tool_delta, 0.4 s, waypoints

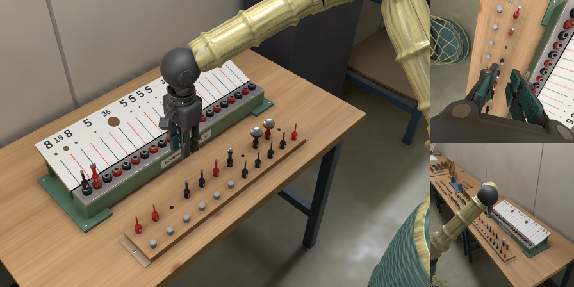R -74 821 824, -1 100 -1, -70 0 72, 27. Base. Camera 1043, 0 70 71, 100 0 0

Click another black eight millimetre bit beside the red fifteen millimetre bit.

R499500657500500500503 B500500500
